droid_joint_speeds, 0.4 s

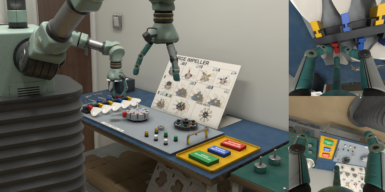R joints -17 133 25 111 -79 93 95, 389 -347 342, 0 0 -100, 0 100 0, 142, tips 0 -82 147, 71 41 147, -71 41 147. L joints 90 52 -109 73 -111 85 -151, 556 429 51, 2 3 -100, -84 -54 -3, 28, tips 0 22 146, 20 -11 147, -19 -11 146. Torso joints 356. Base. Camera -177 -1342 584, 43 86 -27, 89 -45 0

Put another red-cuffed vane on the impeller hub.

[0.00, 0.00, 0.00, 0.00, 0.00, 0.00, 0.00, 0.00, 0.000, 0.000, 0.000, 0.000, 0.000, 0.000, 0.000, 0.000, 0.000, 0.00, 0.00, 0.00, 0.00, 0.00, 0.00, 0.00, 0.88, 0.000, -0.008, 0.000, -0.016, 0.009, 0.000, 0.010, 0.008, 0.001, 0.000, 0.000, 0.000, 0.000]
